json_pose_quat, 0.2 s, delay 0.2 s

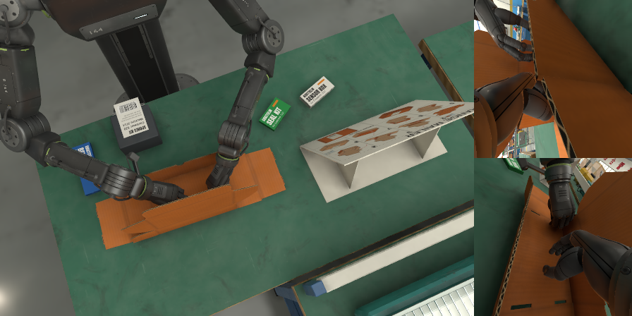R 514 -48 844, 0 2 -100, 49 87 1, 30, tips 14 26 104, 18 65 106, 3 72 105, -10 78 102, -24 79 90. L 561 96 815, 52 13 -84, -25 97 0, 0, tips 14 -32 103, 16 -41 104, 4 -42 103, -10 -42 101, -23 -47 91. Base. Camera 801 36 1927, -28 12 -95, 38 93 0
{"right": {"position": [0.514, -0.048, 0.844], "rotation": [0.004, -0.252, -0.968, -0.008], "gripper": 0.030, "thumb": [0.014, 0.026, 0.104], "index": [0.018, 0.065, 0.106], "middle": [0.003, 0.072, 0.105], "ring": [-0.010, 0.078, 0.102], "little": [-0.024, 0.079, 0.090]}, "left": {"position": [0.561, 0.096, 0.815], "rotation": [0.280, -0.122, 0.952, 0.033], "gripper": 0.000, "thumb": [0.014, -0.032, 0.103], "index": [0.016, -0.041, 0.104], "middle": [0.004, -0.042, 0.103], "ring": [-0.010, -0.042, 0.101], "little": [-0.023, -0.047, 0.091]}, "base": [0.000, 0.000, 0.000]}

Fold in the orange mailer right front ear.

{"right": {"position": [0.483, -0.096, 0.902], "rotation": [0.029, -0.395, -0.917, -0.047], "gripper": 0.054, "thumb": [0.013, 0.007, 0.105], "index": [0.018, 0.071, 0.105], "middle": [0.003, 0.071, 0.105], "ring": [-0.010, 0.072, 0.102], "little": [-0.023, 0.074, 0.092]}, "left": {"position": [0.561, 0.098, 0.799], "rotation": [0.273, -0.121, 0.954, 0.038], "thumb": [0.017, -0.059, 0.089], "index": [0.017, -0.029, 0.097], "middle": [0.004, -0.037, 0.101], "ring": [-0.010, -0.042, 0.100]}}
